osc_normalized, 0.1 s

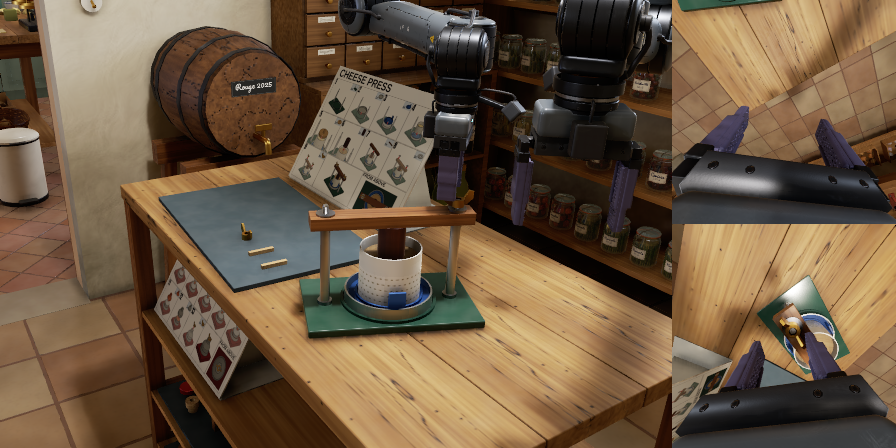R 193 50 1025, 0 0 -100, 90 44 0, 58. L 379 320 1111, 0 0 -100, -57 82 0, 94. Base. Camera 1065 595 1399, -68 -61 -40, -67 74 1

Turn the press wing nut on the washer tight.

[-0.039, -0.043, 0.000, 0.000, 0.000, 0.000, -0.23, 0.000, 0.000, 0.000, 0.000, 0.000, 0.000, -1.00, 0.000, 0.000, 0.000]
